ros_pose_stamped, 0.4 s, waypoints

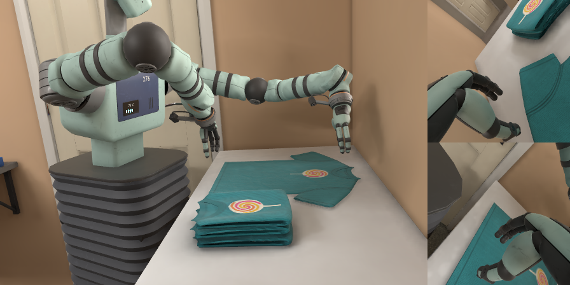R 284 85 120, -1 0 -100, -19 98 0, 51, tips 13 7 104, 18 71 105, 4 71 105. L 651 193 122, 7 2 -100, -31 95 0, 52, tips 13 -7 104, 18 -71 105, 4 -72 105. Base. Camera 821 -804 391, -49 84 -23, 87 49 -9
right_pose: {position: {x: 0.2841, y: 0.0853, z: 0.1203}, orientation: {x: 0.093, y: -0.996, z: 0.000, w: 0.003}}
right_gripper: {position: 0.0514}
right_thumb: {thumb_x: 0.0127, thumb_y: 0.0073, thumb_z: 0.1045}
right_index: {index_x: 0.0177, index_y: 0.0714, index_z: 0.1053}
right_middle: {middle_x: 0.0036, middle_y: 0.0712, middle_z: 0.1052}
left_pose: {position: {x: 0.6509, y: 0.1926, z: 0.1220}, orientation: {x: -0.157, y: 0.987, z: 0.005, w: 0.034}}
left_gripper: {position: 0.0518}
left_thumb: {thumb_x: 0.0129, thumb_y: -0.0072, thumb_z: 0.1044}
left_index: {index_x: 0.0176, index_y: -0.0714, index_z: 0.1053}
left_middle: {middle_x: 0.0036, middle_y: -0.0716, middle_z: 0.1052}
base: {forward: 0.0000, left: 0.0000, turn_left: 0.000}

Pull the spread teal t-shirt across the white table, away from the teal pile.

right_pose: {position: {x: 0.2926, y: 0.0979, z: 0.0527}, orientation: {x: 0.060, y: -0.998, z: 0.002, w: 0.000}}
right_gripper: {position: 0.0515}
right_thumb: {thumb_x: 0.0129, thumb_y: 0.0069, thumb_z: 0.1045}
right_index: {index_x: 0.0176, index_y: 0.0713, index_z: 0.1054}
right_middle: {middle_x: 0.0036, middle_y: 0.0710, middle_z: 0.1051}
left_pose: {position: {x: 0.6563, y: 0.2199, z: 0.0528}, orientation: {x: -0.202, y: 0.978, z: 0.006, w: 0.044}}
left_gripper: {position: 0.0520}
left_thumb: {thumb_x: 0.0131, thumb_y: -0.0068, thumb_z: 0.1044}
left_index: {index_x: 0.0176, index_y: -0.0716, index_z: 0.1045}
left_middle: {middle_x: 0.0036, middle_y: -0.0714, middle_z: 0.1052}
base: {forward: 0.0001, left: -0.0001, turn_left: 0.000}
